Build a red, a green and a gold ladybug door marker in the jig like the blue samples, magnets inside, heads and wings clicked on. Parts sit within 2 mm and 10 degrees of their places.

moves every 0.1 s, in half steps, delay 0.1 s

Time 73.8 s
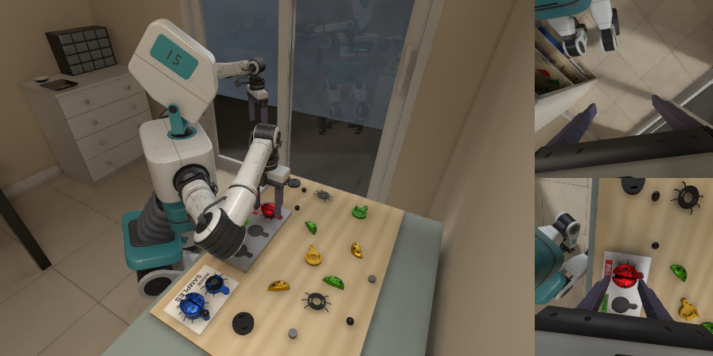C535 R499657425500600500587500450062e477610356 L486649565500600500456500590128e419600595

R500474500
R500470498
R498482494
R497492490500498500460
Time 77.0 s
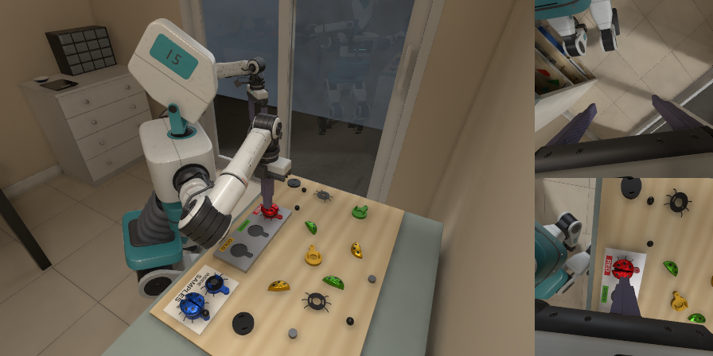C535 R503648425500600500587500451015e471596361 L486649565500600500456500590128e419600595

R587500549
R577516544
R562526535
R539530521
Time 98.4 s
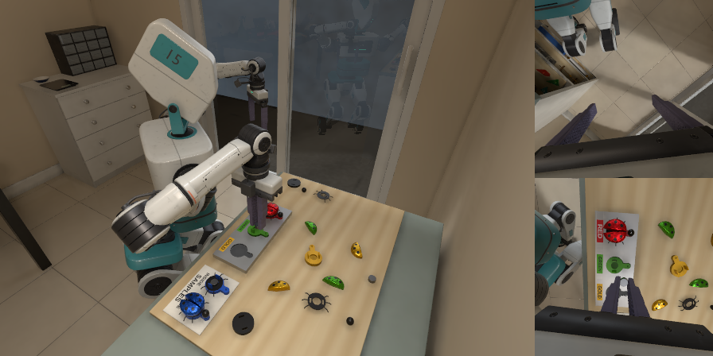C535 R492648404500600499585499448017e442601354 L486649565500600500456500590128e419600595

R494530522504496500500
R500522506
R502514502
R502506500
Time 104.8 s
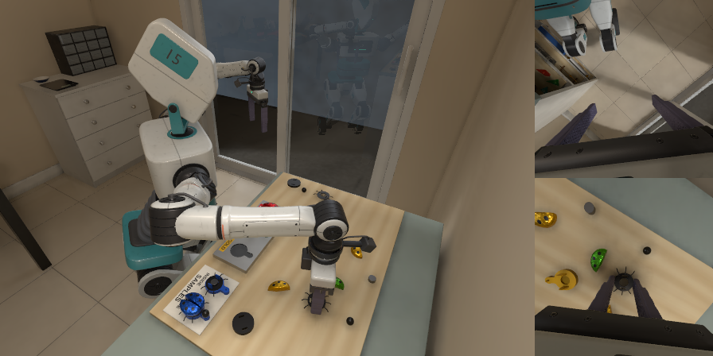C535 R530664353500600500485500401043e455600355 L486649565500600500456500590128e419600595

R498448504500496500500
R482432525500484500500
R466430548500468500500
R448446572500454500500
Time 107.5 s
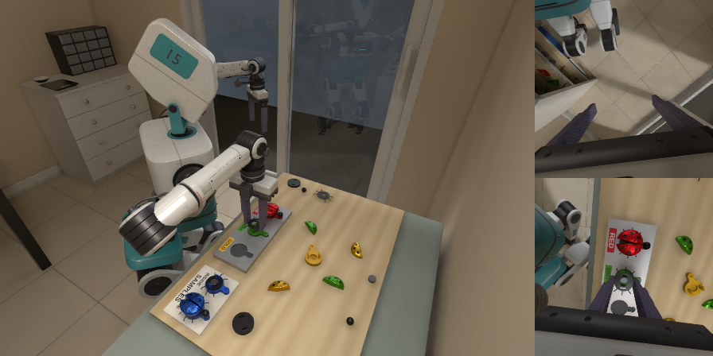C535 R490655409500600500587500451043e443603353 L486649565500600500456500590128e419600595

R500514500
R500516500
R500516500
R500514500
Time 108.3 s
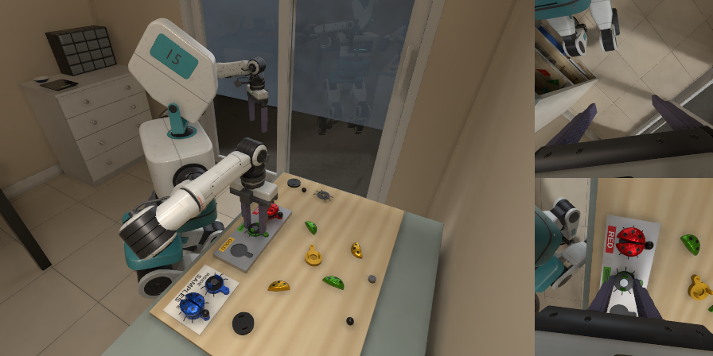C535 R490660409500600500587500451043e443605352 L486649565500600500456500590128e419600595

R500500500500500500510
R500500500500500500503
R500498500
R500496500
R498492500e496492506
R498488502
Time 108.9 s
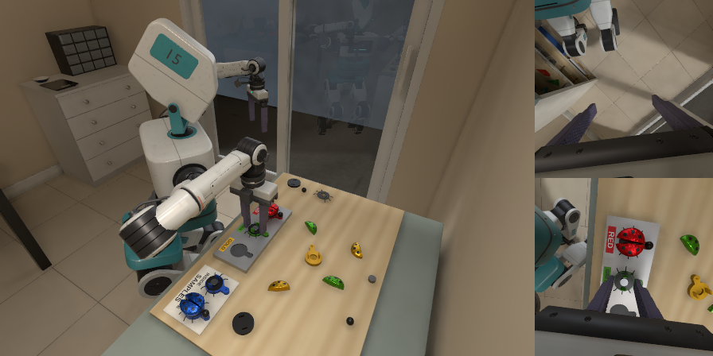C535 R490659409500600500587500451046e442604352 L486649565500600500456500590128e419600595

R498478502
R498462502
R499452482500504500500
R498452448500512502500
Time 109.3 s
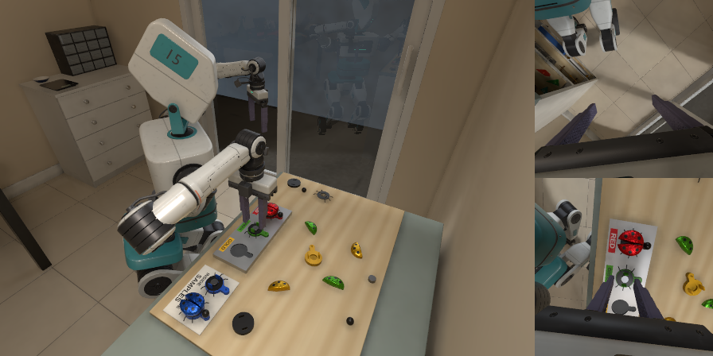C535 R490652408501600500587499450046e441602353 L486649565500600500456500590128e419600595

R496464415500522502523
R496480395500528500500
R497492385498534500500e434530501
R495498381498538500500e439520507
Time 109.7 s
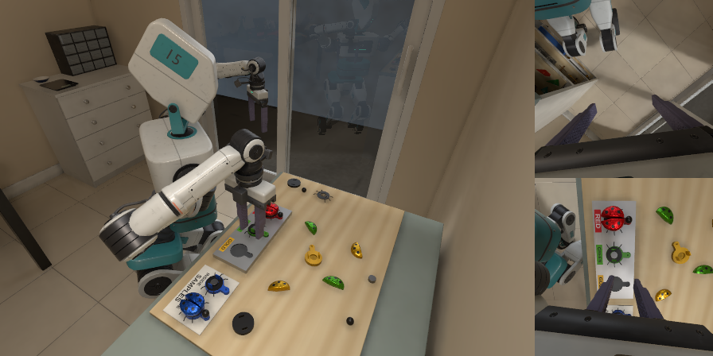C535 R489646387500600501575501434049e429609353 L486649565500600500456500590128e419600595

R495500381498540500500
R495502381498542500500
R497504381496540500500
R497506381496538500500
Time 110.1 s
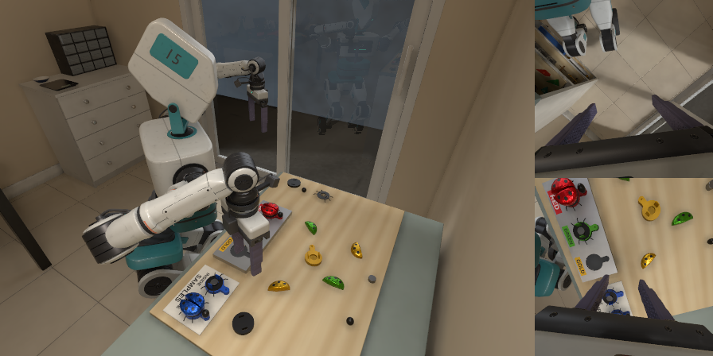C535 R488647362500600501552501414069e420612354 L486649565500600500456500590128e419600595

R496512389496534500500
R497520404496526502500
R497526428496518502500
R499530456498512500500
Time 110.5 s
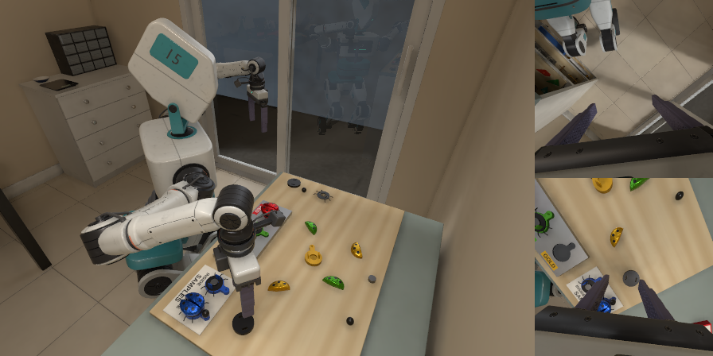C535 R487650342500600501534501406069e420613354 L486649565500600500456500590128e419600595

R500528478
R501520492498502500500
R502510498
R502504500
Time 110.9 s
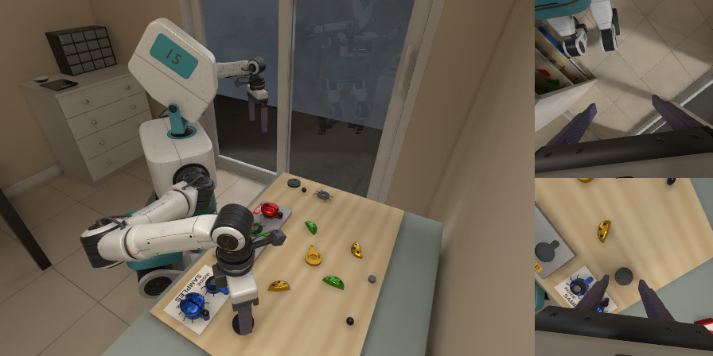C535 R487655339500600500531501405069e419615354 L486649565500600500456500590128e419600595

hold
R500500500
hold
R500510500500498500500
R500530500500494500500
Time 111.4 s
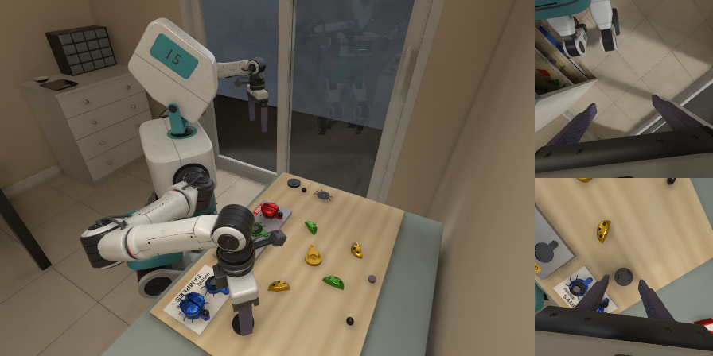C535 R487656339500600500531500405069e419615354 L486649565500600500456500590128e419600595

R500540502500494500500
R500540500
R500528500500500500460
R500514500500500500460
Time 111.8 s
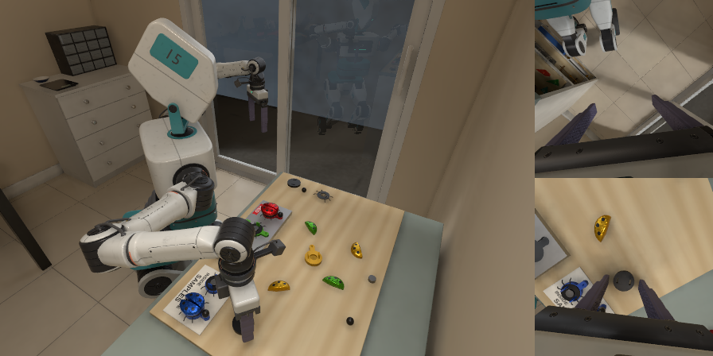C535 R487664339500600500534500406069e417618353 L486649565500600500456500590128e419600595

R500504500500500500460
hold
hold
R500500500500500500460
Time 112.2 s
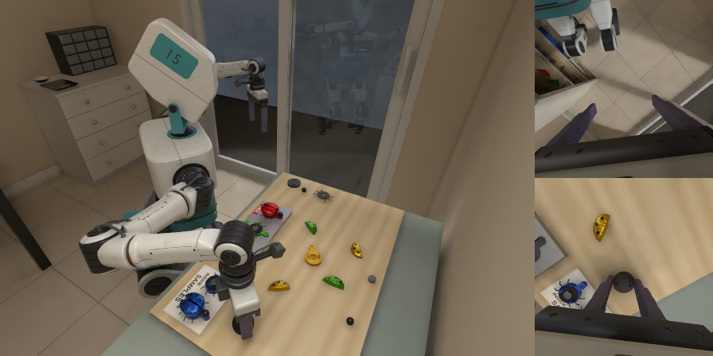C535 R487664339500600500534500406049e417619353 L486649565500600500456500590128e419600595

R500500500500500500490
R500500500500500500490
R500500500500500500490
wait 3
R500476500
R500450504500502500500
R502432528498512500500
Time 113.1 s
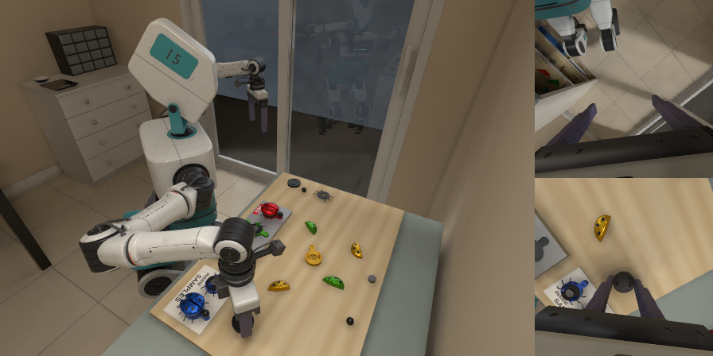C535 R487659339500600500533500406049e418616354 L486649565500600500456500590128e419600595

R502428554500522500500
R504444587500530500500e503468510
R506466609502538500500e499466514
R505486621502544500500e501468514
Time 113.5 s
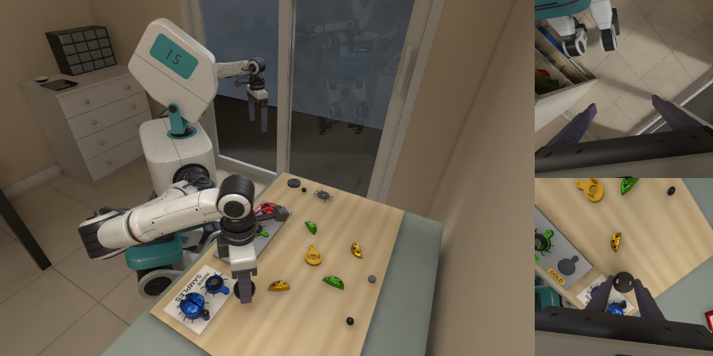C535 R488647356500600499512499401049e418608356 L486649565500600500456500590128e419600595

R505496625502548500500e512482503
R505500625502548500500e529494490
R507502623504546498500e545496485
R507504625504544498500e559490486
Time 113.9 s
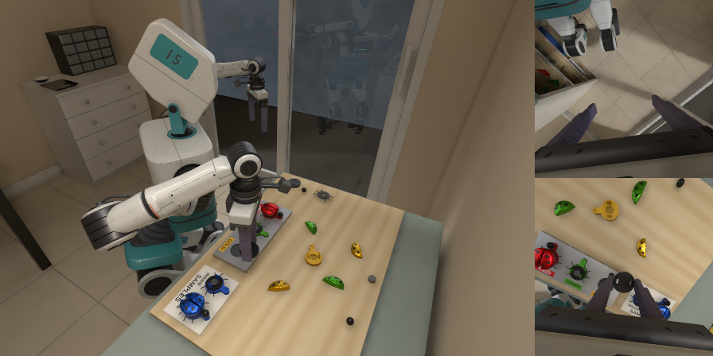C535 R489646383500600498477499403048e424604356 L486649565500600500456500590128e419600595

R505506623504542500500e558468500
R506512611504534500500e558462506
R505520591504524500500e556474504
R502528554504512500500e536492499
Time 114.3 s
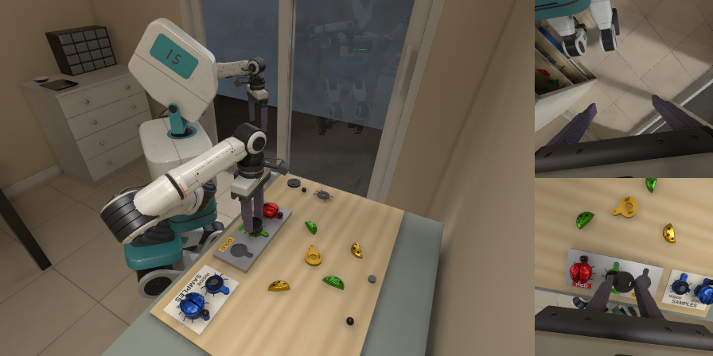C535 R490649406500600499453499412048e437597356 L486649565500600500456500590128e419600595

R502532522e514506495
R502524506502502498500
R502514502
R500506500500500500500
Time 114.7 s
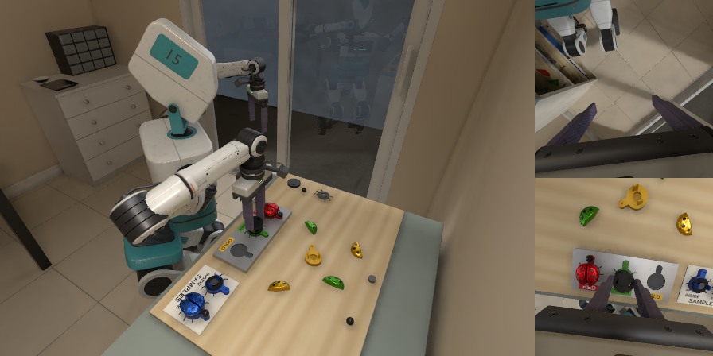C535 R490654409500600500451500413048e438598356 L486649565500600500456500590128e419600595

hold
hold
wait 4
R502500500500484500500
R502500500500468500500
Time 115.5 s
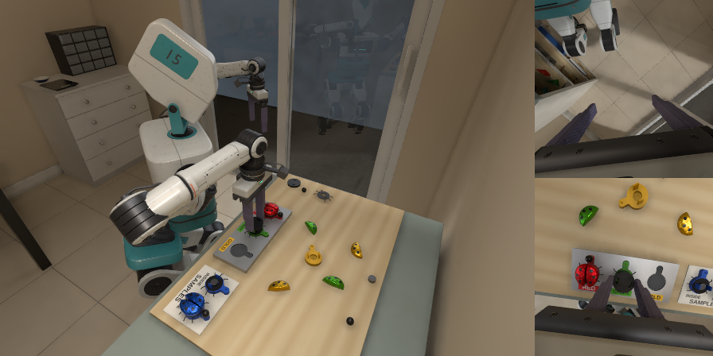C535 R490654409500600500453500412048e439599355 L486649565500600500456500590128e419600595

R502500500500474500500
R500500500500488500500
hold
hold
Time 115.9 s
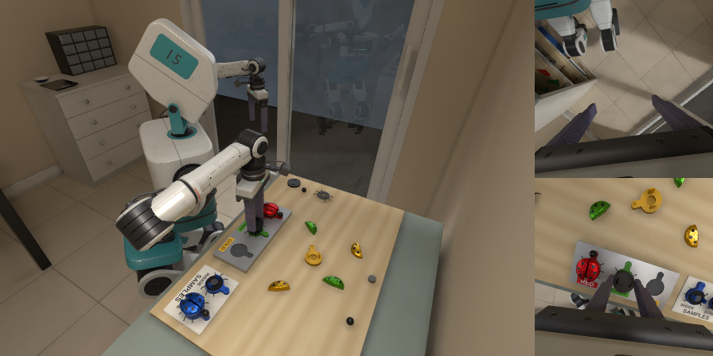C535 R490654409500600500467500406048e441601354 L486649565500600500456500590128e419600595

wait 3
R500500498
R500504498
R502508500
R500512500
R500516500
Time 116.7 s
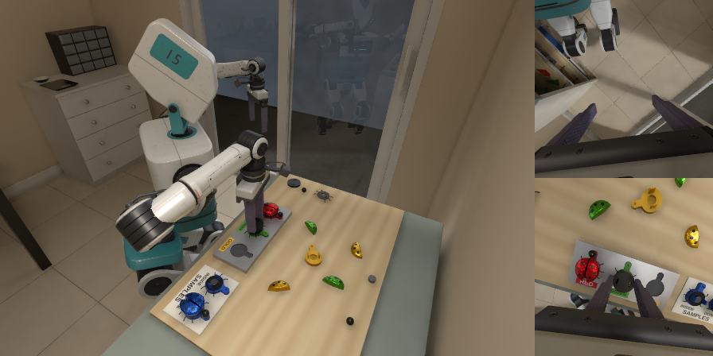C535 R491656409500600500467500406048e441602354 L486649565500600500456500590128e419600595

R500516500
R500512500
R500510500
hold
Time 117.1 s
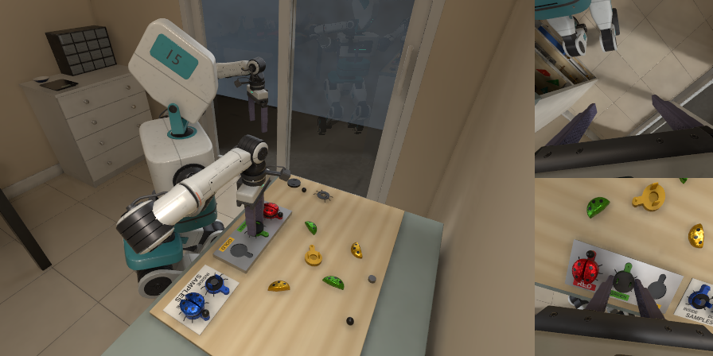C535 R491659409500600500467500406048e441603353 L486649565500600500456500590128e419600595

hold
R500502500500500500511
hold
hold
hold
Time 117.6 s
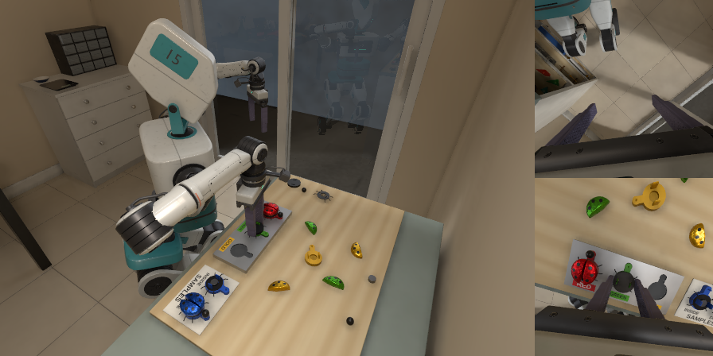C535 R491659409500600500467500406059e441603353 L486649565500600500456500590128e419600595

R500496500
R500476500
R506456500500498500500
R532448504500488500500
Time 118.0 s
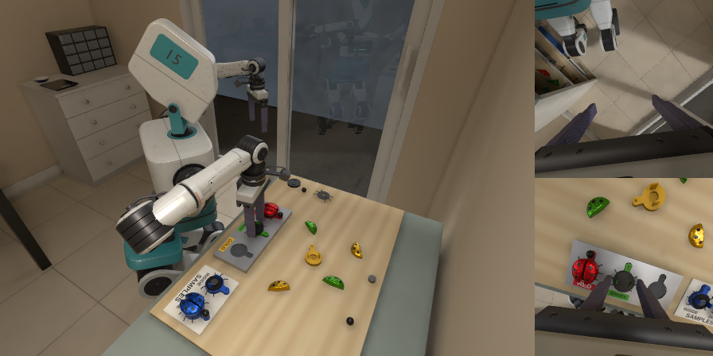C535 R491656409500600500467500406059e442601354 L486649565500600500456500590128e419600595

R563450511500474500516
R591468515500462500500
R607486516500452500500
R615498517500448500500
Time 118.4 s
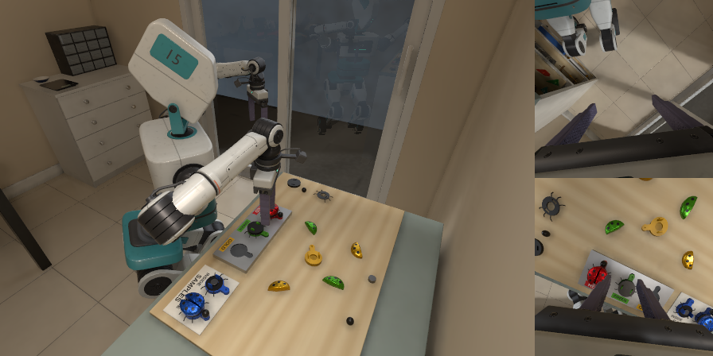C535 R506647411500600500489500401060e461597357 L486649565500600500456500590128e419600595

R613506516500448498500
R599516515500456498500
R581524512500466498500
R556530508500476498500
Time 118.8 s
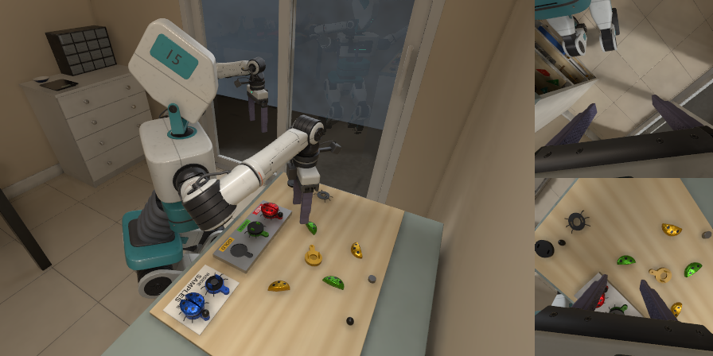C535 R528649415499600500523500403075e476594365 L486649565500600500456500590128e419600595

R532532504500486498500
R514524501500494496500
R504516500
hold
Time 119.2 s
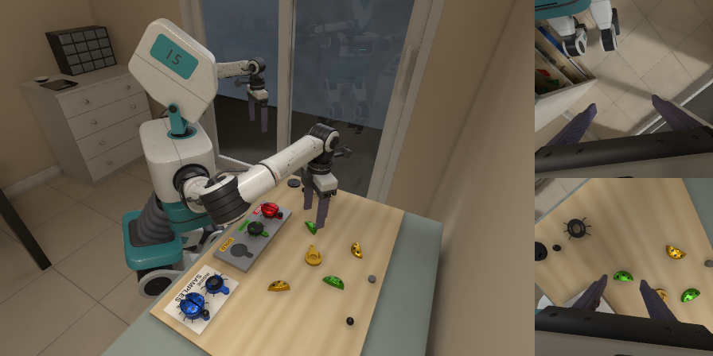C535 R534654415500600500532500405075e479596365 L486649565500600500456500590128e419600595

R500502500500500500500
hold
hold
R500522500
R500542500
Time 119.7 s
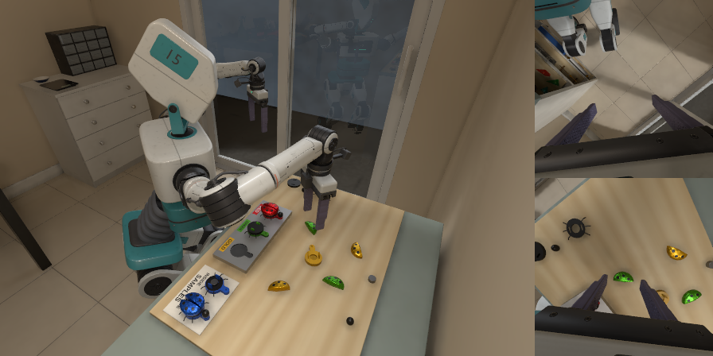C535 R534655415500600500532500405075e479597365 L486649565500600500456500590128e419600595

R500544500
R500534500500502500460
R500522500500502500460
R500510500500500500460
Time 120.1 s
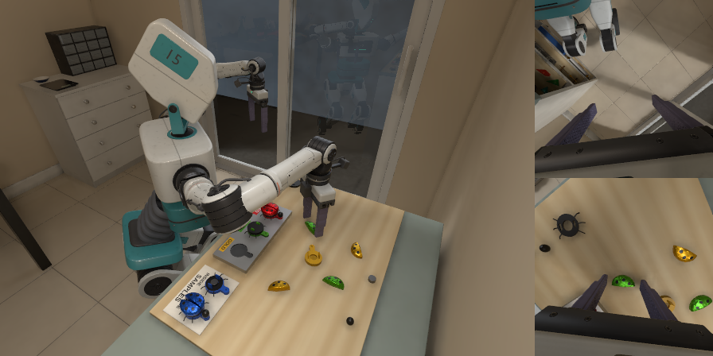C535 R534664415500600500532500405075e480600363 L486649565500600500456500590128e419600595

hold
R500500500500500500460
R500500500500500500490
R500500500500500500490
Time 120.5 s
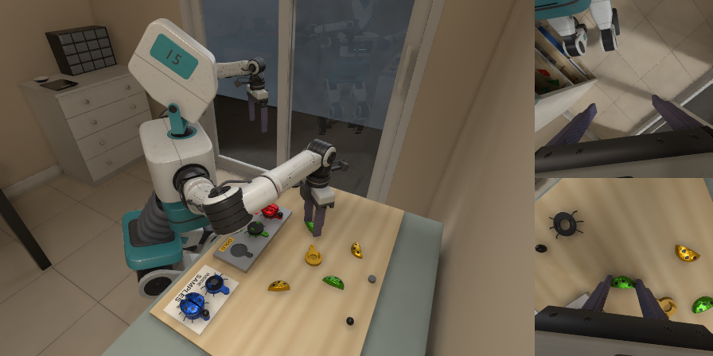C535 R534665415500600500532500405055e480600363 L486649565500600500456500590128e419600595

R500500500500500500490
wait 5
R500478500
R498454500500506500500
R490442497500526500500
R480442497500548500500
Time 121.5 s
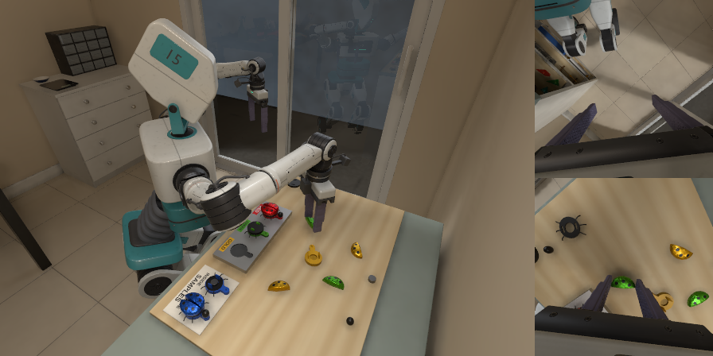C535 R533657415500600500524500403055e478596364 L486649565500600500456500590128e419600595

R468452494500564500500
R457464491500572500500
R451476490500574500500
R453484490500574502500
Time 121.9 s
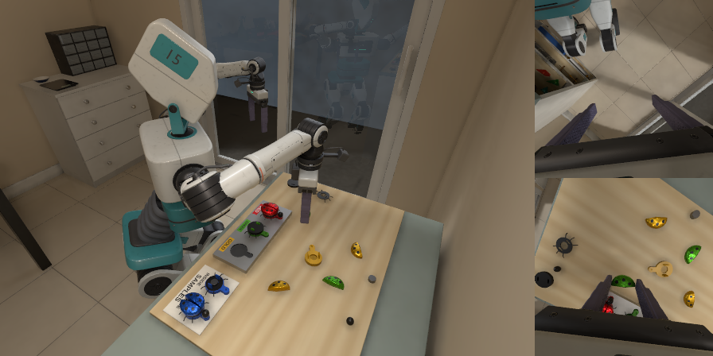C535 R525648414501600500472500404045e469591364 L486649565500600500456500590128e419600595

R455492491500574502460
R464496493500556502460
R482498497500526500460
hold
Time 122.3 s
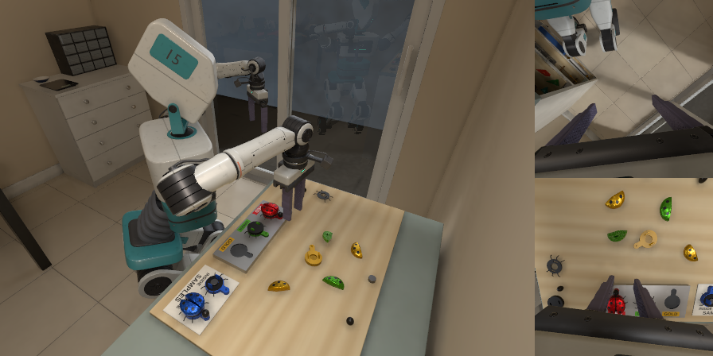C535 R517647412501600500437501422024e460587364 L486649565500600500456500590128e419600595

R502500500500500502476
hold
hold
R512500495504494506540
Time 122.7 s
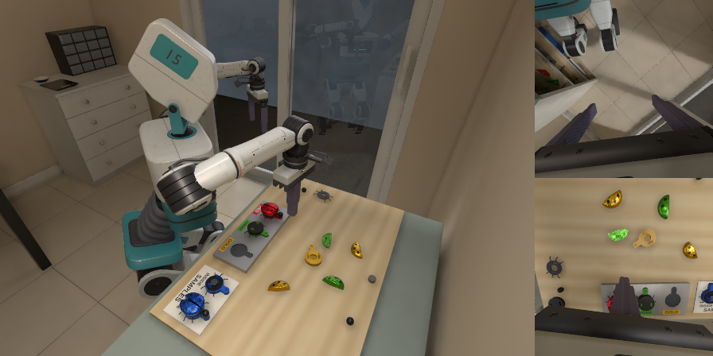C535 R518647412500600500437500422000e460587364 L486649565500600500456500590128e419600595

R529502488507486515540
R543506483510480521540
R550508482512476525540
R554512478514474527540
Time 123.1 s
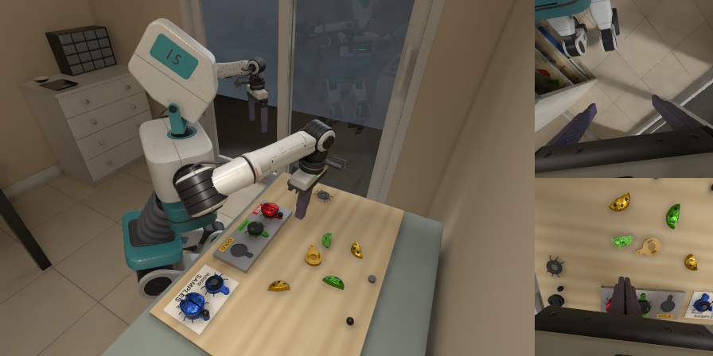C535 R526648409484599507449497414023e473590366 L486649565500600500456500590128e419600595

R558516476514472527540
R558520476514472527533
R554522478512474525500
R544522481510478521500
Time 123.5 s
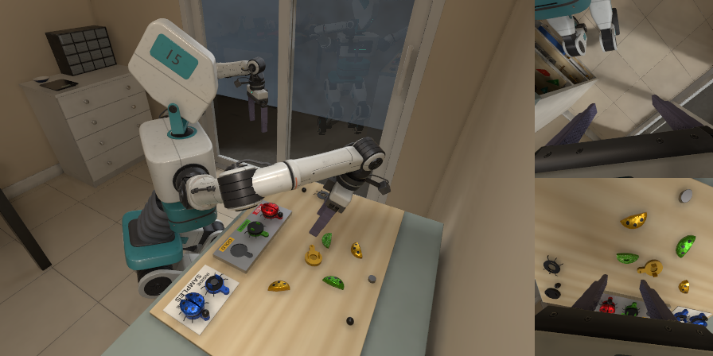C535 R538651404462592511468498405075e491594376 L486649565500600500456500590128e419600595

R533518484509484515500
R519510491503492508500
R506504496500498502500
hold
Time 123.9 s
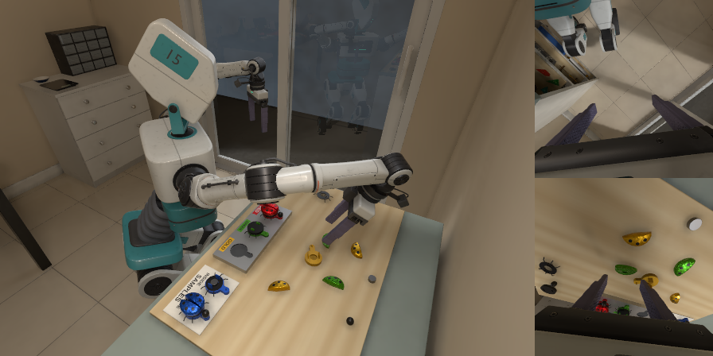C535 R543654402454588512475500403075e499596382 L486649565500600500456500590128e419600595

hold
hold
R502510498502500504500
R504522498503500510500
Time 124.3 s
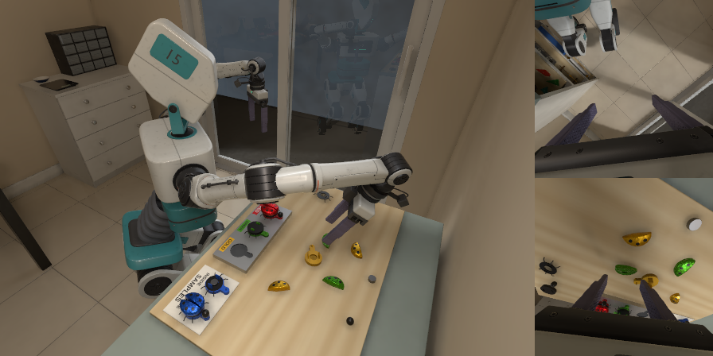C535 R543655402453588512475500403075e500597382 L485649565500600500456500590128e419600595

R506530496503500514500e528514528
R504530496503500512500e530506534
R502526498501500508500
R502522500502500504500
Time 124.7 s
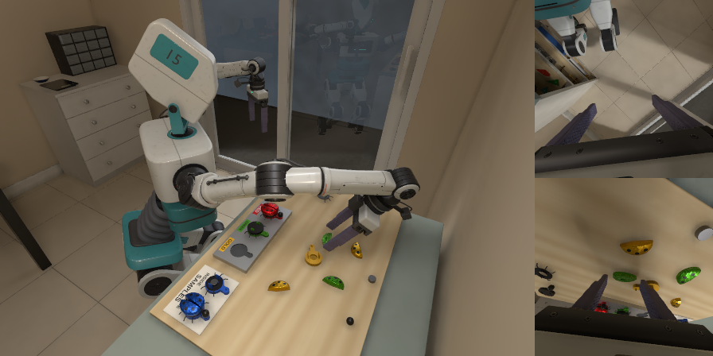C535 R544661401446583514475500403075e505599388 L486649565500600500456500590128e419600595

R500514500500500502500
R500506500
hold
hold
R500500500500500500497
